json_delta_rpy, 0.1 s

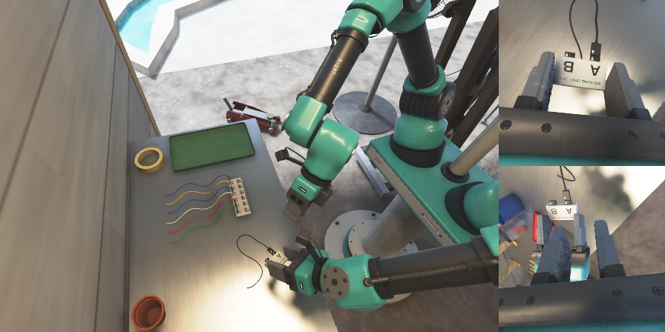R 630 30 191, 45 20 -87, -76 -43 -49, 28. L 694 106 117, 54 -65 -54, -84 -41 -35, 54. Camera 823 278 774, -19 -57 -80, -94 34 -2

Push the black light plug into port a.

{"right": {"position": {"x": -7.2, "y": -5.6, "z": 5.5}, "rotation": {"roll": 0.0, "pitch": -0.4, "yaw": -0.1}}, "left": {"position": {"x": 10.4, "y": -17.2, "z": -8.0}, "rotation": {"roll": -1.5, "pitch": 2.8, "yaw": -1.3}, "grip": 0.47}}
